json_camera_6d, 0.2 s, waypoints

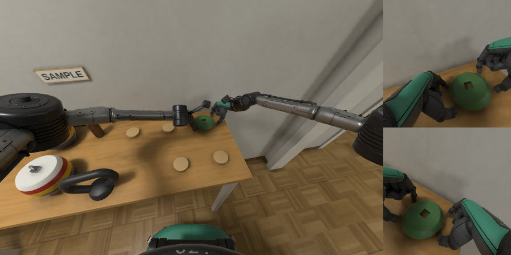R 120 -45 684, -32 71 63, -32 -71 63, 33, tips 15 14 125, 15 79 125, 6 43 74, -10 40 66, -21 40 59. L 4 -13 656, 32 55 77, 32 71 -63, 33, tips 15 -14 125, 15 -79 126, 6 -44 75, -10 -40 66, -21 -39 60. Base. Head 0 41. Camera 499, 0 -67 -75
{"right": {"position": [0.120, -0.045, 0.684], "rotation": [-0.890, -0.002, -0.456, -0.322, -0.705, 0.632], "gripper": 0.033, "thumb": [0.015, 0.014, 0.125], "index": [0.015, 0.079, 0.125], "middle": [0.006, 0.043, 0.074], "ring": [-0.010, 0.040, 0.066], "little": [-0.021, 0.040, 0.059]}, "left": {"position": [0.004, -0.013, 0.656], "rotation": [0.891, -0.451, -0.054, 0.319, 0.706, -0.632], "gripper": 0.033, "thumb": [0.015, -0.014, 0.125], "index": [0.015, -0.079, 0.126], "middle": [0.006, -0.044, 0.075], "ring": [-0.010, -0.040, 0.066], "little": [-0.021, -0.039, 0.060]}, "base": [0.000, 0.000, 0.000], "head": [0.001, 0.722]}

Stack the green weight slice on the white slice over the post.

{"right": {"position": [0.113, -0.043, 0.681], "rotation": [-0.890, -0.001, -0.456, -0.322, -0.705, 0.631], "gripper": 0.032, "thumb": [0.015, 0.014, 0.124], "index": [0.015, 0.079, 0.125], "middle": [0.006, 0.044, 0.074], "ring": [-0.010, 0.040, 0.067], "little": [-0.021, 0.040, 0.059]}, "left": {"position": [0.011, -0.016, 0.657], "rotation": [0.891, -0.451, -0.055, 0.319, 0.706, -0.632], "gripper": 0.033, "thumb": [0.015, -0.013, 0.125], "index": [0.015, -0.080, 0.126], "middle": [0.006, -0.044, 0.075], "ring": [-0.010, -0.040, 0.066], "little": [-0.021, -0.039, 0.060]}, "base": [0.000, 0.000, -0.001], "head": [0.000, 0.722]}
